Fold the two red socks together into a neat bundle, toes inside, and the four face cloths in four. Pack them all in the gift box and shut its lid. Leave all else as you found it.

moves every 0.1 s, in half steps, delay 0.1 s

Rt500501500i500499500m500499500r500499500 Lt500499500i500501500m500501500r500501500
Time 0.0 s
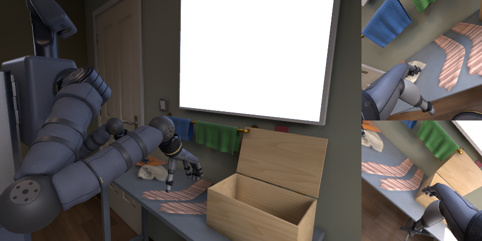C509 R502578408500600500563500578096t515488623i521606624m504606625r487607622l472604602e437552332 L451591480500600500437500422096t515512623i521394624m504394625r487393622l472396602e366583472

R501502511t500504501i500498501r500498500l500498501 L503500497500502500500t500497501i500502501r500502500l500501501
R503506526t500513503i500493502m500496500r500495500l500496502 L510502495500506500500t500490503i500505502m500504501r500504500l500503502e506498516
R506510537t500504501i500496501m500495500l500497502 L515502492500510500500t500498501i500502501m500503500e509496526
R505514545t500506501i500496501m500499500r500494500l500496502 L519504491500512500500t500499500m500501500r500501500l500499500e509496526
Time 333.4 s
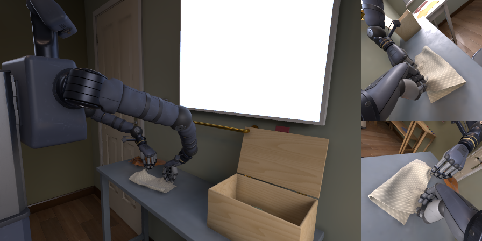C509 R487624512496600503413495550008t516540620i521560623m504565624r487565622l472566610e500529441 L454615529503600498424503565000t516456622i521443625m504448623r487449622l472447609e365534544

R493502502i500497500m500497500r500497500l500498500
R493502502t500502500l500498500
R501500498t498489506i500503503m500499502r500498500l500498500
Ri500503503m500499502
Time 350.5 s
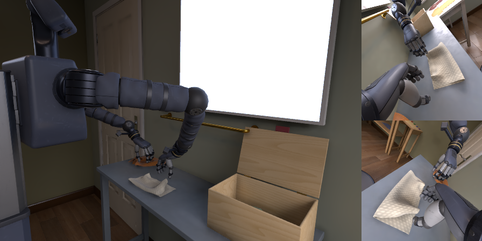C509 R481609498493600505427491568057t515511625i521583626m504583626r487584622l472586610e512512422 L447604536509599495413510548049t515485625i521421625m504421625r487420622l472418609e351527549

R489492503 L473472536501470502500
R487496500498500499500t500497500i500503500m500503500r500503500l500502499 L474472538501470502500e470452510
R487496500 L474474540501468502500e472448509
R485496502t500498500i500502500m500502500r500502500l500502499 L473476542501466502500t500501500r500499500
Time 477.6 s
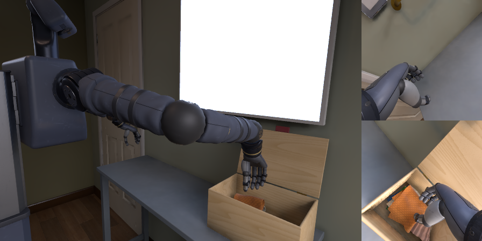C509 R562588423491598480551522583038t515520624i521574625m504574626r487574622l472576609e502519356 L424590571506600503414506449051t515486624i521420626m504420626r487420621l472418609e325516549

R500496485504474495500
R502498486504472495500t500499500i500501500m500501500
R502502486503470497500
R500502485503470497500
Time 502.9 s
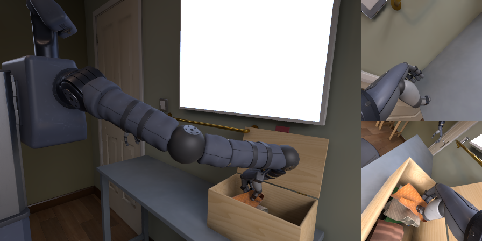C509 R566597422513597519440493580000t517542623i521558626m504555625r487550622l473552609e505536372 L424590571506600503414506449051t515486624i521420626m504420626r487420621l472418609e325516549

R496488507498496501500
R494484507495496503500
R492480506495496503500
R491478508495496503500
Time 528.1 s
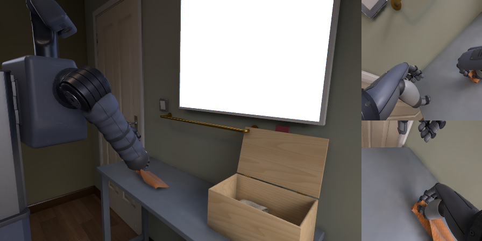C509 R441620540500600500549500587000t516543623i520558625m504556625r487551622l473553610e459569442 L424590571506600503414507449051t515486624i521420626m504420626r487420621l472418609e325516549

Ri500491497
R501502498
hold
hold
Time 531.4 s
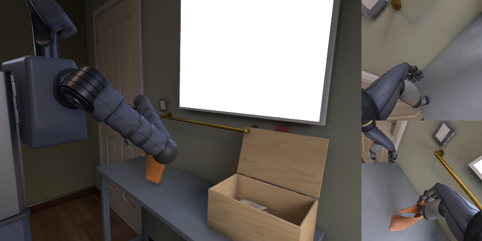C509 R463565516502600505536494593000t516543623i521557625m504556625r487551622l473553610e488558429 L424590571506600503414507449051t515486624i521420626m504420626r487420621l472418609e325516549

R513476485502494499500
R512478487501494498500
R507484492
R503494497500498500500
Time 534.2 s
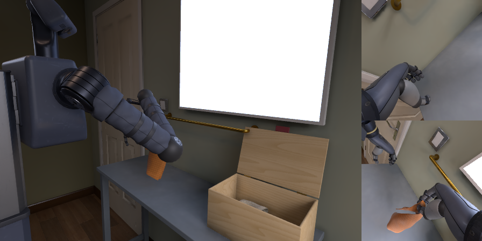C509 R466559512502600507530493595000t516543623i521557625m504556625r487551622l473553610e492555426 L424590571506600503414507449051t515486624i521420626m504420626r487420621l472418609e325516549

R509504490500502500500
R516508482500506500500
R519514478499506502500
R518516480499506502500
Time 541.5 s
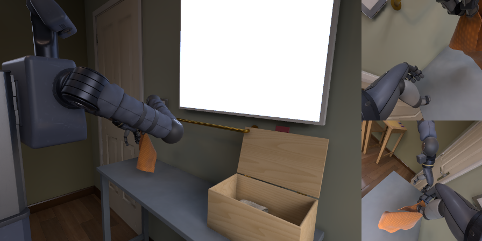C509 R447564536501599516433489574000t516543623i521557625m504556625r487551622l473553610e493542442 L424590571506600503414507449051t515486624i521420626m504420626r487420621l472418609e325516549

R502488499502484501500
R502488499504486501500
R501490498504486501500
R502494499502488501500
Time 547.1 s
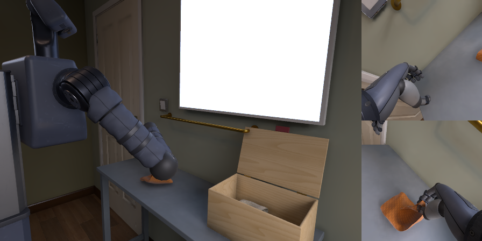C509 R472598509493600506554499584000t515543623i521557625m504556625r487551622l473553610e487566410 L424590571506600503414506449051t515486624i521420626m504420626r487420621l472418609e325516549

R513518483499534504500
R513518485499532504500
R513518485501532502500
R513518485501534502500
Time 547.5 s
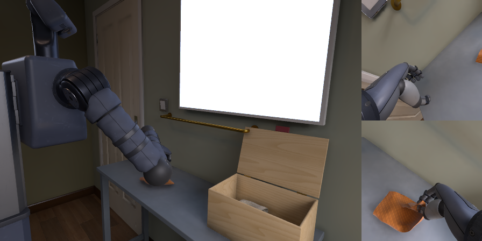C509 R475602506492599507572501570000t515543623i521557625m504556625r487551622l473553610e483569409 L424590571506600503414506449051t515486624i521420626m504420626r487420621l472418609e325516549

R513516485501534502500
R512516487501532502500
R512516487501532502500e485510502
R512516487502532501500
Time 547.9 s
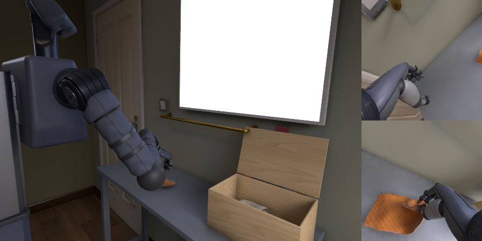C509 R478606503492599511587502549000t515543623i521557625m504556625r487551622l473553610e478572408 L424590571506600503414507449051t515486624i521420626m504420626r487420621l472418609e325516549

R510516486500532500500
R510514486499532502500
R510514486501530502500
R512514487502530501500
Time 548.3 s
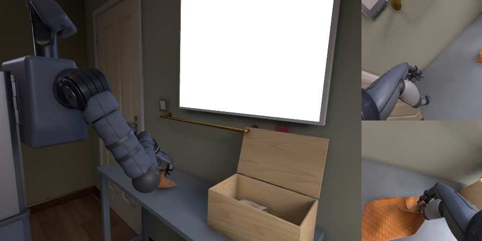C509 R480609501494599513596503526000t515543623i521557625m504556625r487551622l473553610e474575409 L424590571506600503414507449051t515486624i521420626m504420626r487420621l472418609e325516549

R510514486502528501500
R510514486501528502500
R512514487499528502500
R510514488499528502500e489504507
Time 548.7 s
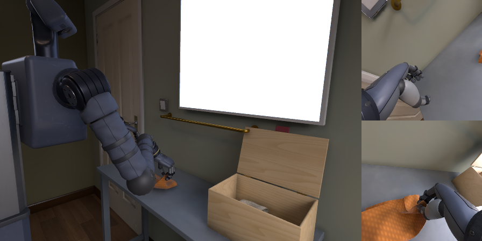C509 R483612498495599516600504504000t515543623i521557625m504556625r487551622l473553610e469577409 L424590571506600503414507449051t515486624i521420626m504420626r487420621l472418609e325516549

R510512488502526501500
R512510489502524501500
R510512488501524502500
R510512488499524502500
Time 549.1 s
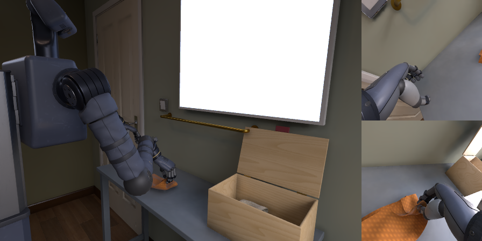C509 R486615495498598518599505484000t515543623i521557625m504556625r487551622l473553610e467578410 L424590571506600503414507449051t515486624i521420626m504420626r487420621l472418609e325516549

R510512488500522500500
R510512488502522501500
R510510486501520502500t502509497
R512510487499518502500
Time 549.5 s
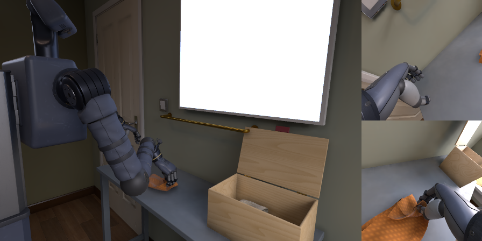C509 R488618493500598519594506468000t515543623i521557625m504556625r487551622l473553610e463579411 L424590571506600503414506449051t515486624i521420626m504420626r487420621l472418609e325516549

R510510488499518502500
R510510488499516502500
R510508488502514501500
R509506490502514501500
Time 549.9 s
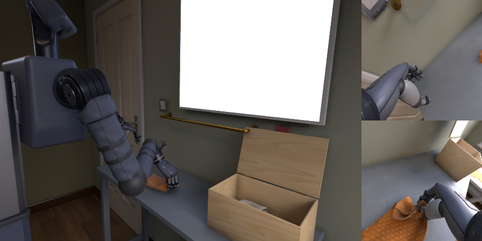C509 R490620490501598519589508456000t515544623i521557625m504556625r487551622l473553610e462580412 L424590571506600503414506449051t515486624i521420626m504420626r487420621l472418609e325516549

R506504493
hold
hold
hold
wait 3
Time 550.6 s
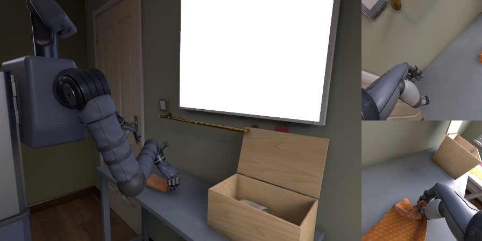C509 R491621489501598519587508452000t515544623i521557625m504556625r487551622l473553610e461580412 L424590571506600503414507449051t515486624i521420626m504420626r487420621l472418609e325516549

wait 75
R500500494
R500500487502500499500
R501502484
R499500481502502499500
R497500480504502499500e505502474
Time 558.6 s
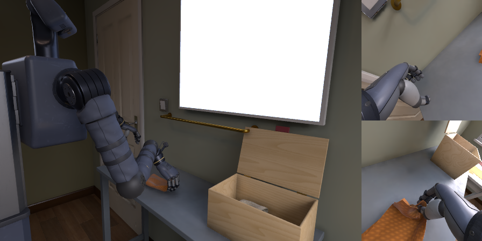C509 R491621487502598520587508452000t515544623i521557625m504556625r487551622l473553610e461581409 L424590571506600503414506449051t515486624i521420626m504420626r487420621l472418609e325516549

R498502479504500499500
R499502477502498499500
R496502478502498499500
R494502477502498499500
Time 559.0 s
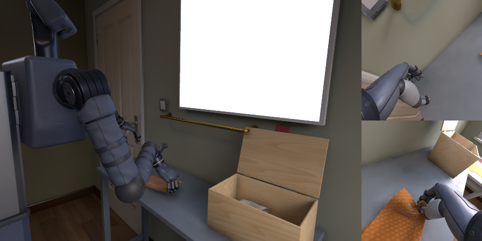C509 R491621482503597523587509452000t515544623i521557625m504556625r487551622l473553610e461581403 L424590571506600503414506449051t515486624i521420626m504420626r487420621l472418609e325516549

R495500480502498499500
R496500484502496499500
R497502489
R498502493
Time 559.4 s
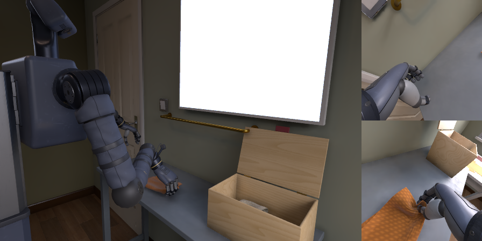C509 R490621478503597525588509454000t515544623i521557625m504556625r487551622l473553610e461581397 L424590571506600503414507449051t515486624i521420626m504420626r487420621l472418609e325516549

hold
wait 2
Rt502508497i499492497
R501500498t501502499i499496498m500499499r500503500l499503500
R502500499t501495501i500500499m500501500r500506500l500505500
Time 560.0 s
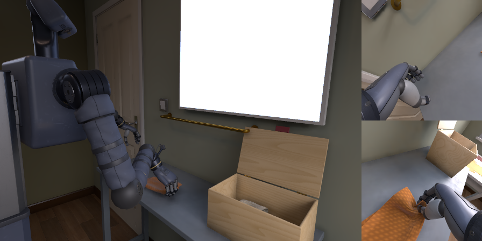C509 R490621477503597525588509454000t515543623i521557625m504556625r487551622l473554610e461581396 L424590571506600503414507449051t515486624i521420626m504420626r487420621l472418609e325516549

R502500499502500499500t500490502i500503500m500504500r500508500l500508500
R502500499t501489501i500503500m500505500r500507500
R503500497t500492501i500504501m500505500r500505500l500506500
R505498497t500495500i500504500m500504500r500505500l500505500
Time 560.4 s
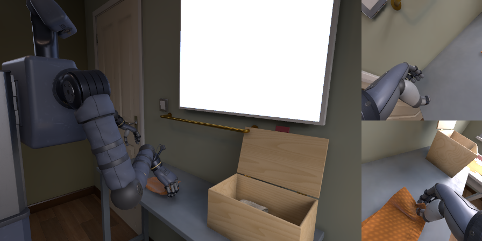C509 R490621477504596526588509454013t515533624i521561625m504561625r487561622l473562610e461581396 L424590571506600503414507449051t515486624i521420626m504420626r487420621l472418609e325516549

R505498497t500496500i500504500m500504500r500505500l500505500
R507498498t500496500i500504500m500504500r500505500l500504500
R507500496t500496500i500504500m500504500r500504500l500504500
R506500495500498500500t500496500i500504500m500504500r500504500l500504500
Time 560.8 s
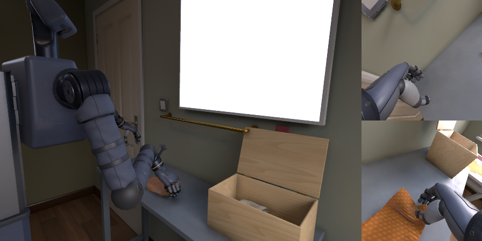C509 R491621476504596526588509454021t515529624i521565625m504565625r487566622l473567610e461581395 L424590571506600503414507449051t515486624i521420626m504420626r487420621l472418609e325516549

R506498495t500496500i500504500m500503500r500503500l500504500
R507494496498498499500t500496500i500504500m500504500r500504500l500504500
R507490496498496499500t500496500i500504500m500504500r500504500l500504500
R509482497496494501500t500496500i500504500m500504500r500504500l500504500
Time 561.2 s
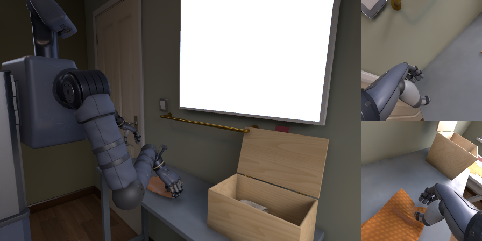C509 R493620475504597525589508456030t515524624i521570625m504570625r487570622l473572610e462581394 L424590571506600503414507449051t515486624i521420626m504420626r487420621l472418609e325516549

R512476495494490500500
R512472495494486498500i500501500
R509472497494482498500
R507470496493478496500e532484491
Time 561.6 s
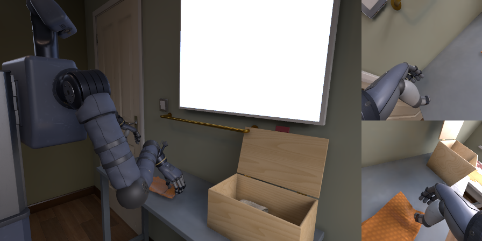C509 R496614474502598521594506465037t515521624i521573625m504573625r487574622l472575610e467579393 L424590571506600503414507449051t515486624i521420626m504420626r487420621l472418609e325516549

R507468496491474495500
R507468498493470496500
R507470498495468496500
R505472497495470496500
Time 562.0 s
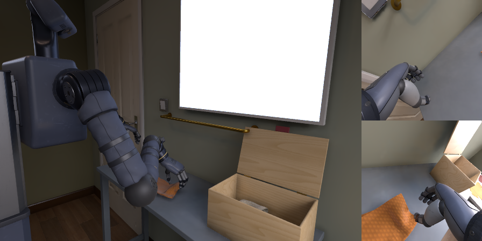C509 R497608473501599516599501484037t515521624i521573625m504573625r487574622l472575610e473575390 L424590571506600503414506449051t515486624i521420626m504420626r487420621l472418609e325516549

R503476497494470498500
R505480497496470499500
R505480497498470499500
R503482497498470499500
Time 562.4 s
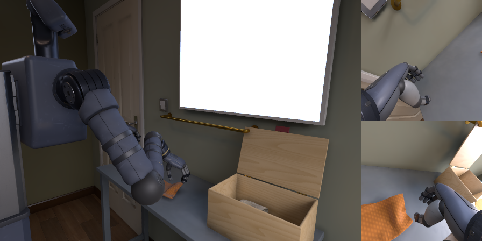C509 R498603473500599513600499507037t515521624i521573625m504573625r487574622l472575610e479571386 L424590571506600503414507449051t515486624i521420626m504420626r487420621l472418609e325516549

R502486499498472499500e528472475
R502488499498474499500
R502488499500474500500
R501490498499478502500
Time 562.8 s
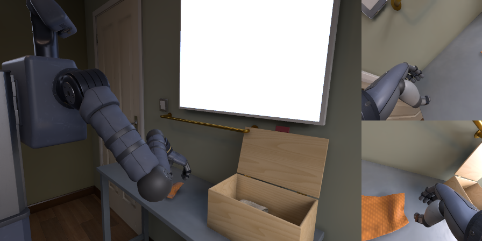C509 R498600472498599511596499528037t515521624i521573625m504573625r487574622l473575610e484566381 L424590571506600503414507449051t515486624i521420626m504420626r487420621l472418609e325516549

R501492498499482502500
R500496500500488500500
R500500500
hold
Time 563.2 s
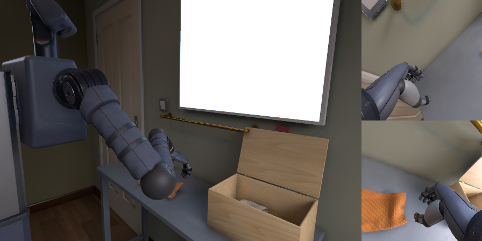C509 R498599472496599510592500539037t515521624i521573625m504573625r487574622l472575610e487562377 L424590571506600503414506449051t515486624i521420626m504420626r487420621l472418609e325516549

hold
R498500508t500501500i500499500m500499500r500499500l500499500
R494500515t501500500i499500500m500501500r500498500l500498500
R491500518t501505500i500498500m500499500
R489502522t500503500i500497500m500497500r500497500l500498500
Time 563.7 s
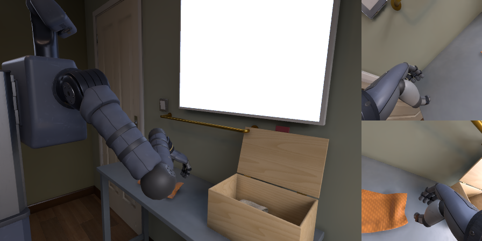C509 R498599473496599510592500539036t515521624i521572625m504573625r487573622l472575610e487563379 L424590571506600503414507449051t515486624i521420626m504420626r487420621l472418609e325516549

R491502524i500498500m500499500r500498500l500498500
R491502524t500506499i500496499m500498500r500497500l500497500
R488504526498502499500t500499500i500499500m500501500
R488504528t500504500i500498500m500499500r500497500l500496500
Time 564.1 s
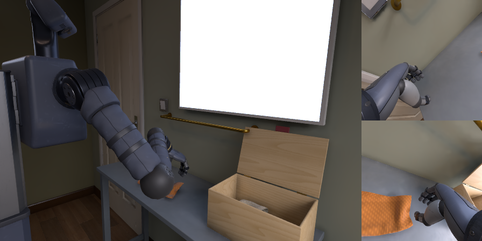C509 R496599479496599510592500539030t515525624i521570625m504571625r487570622l472572610e485566384 L424590571506600503414507449051t515486624i521420626m504420626r487420621l472418609e325516549

R487506530t500500501m500497501
R487508531t500503500i500496500m500496500r500496500l500496500
R486508533t500503500i500496500m500495500
R484508535t500502500i501500500m500499500r500496500l500497500
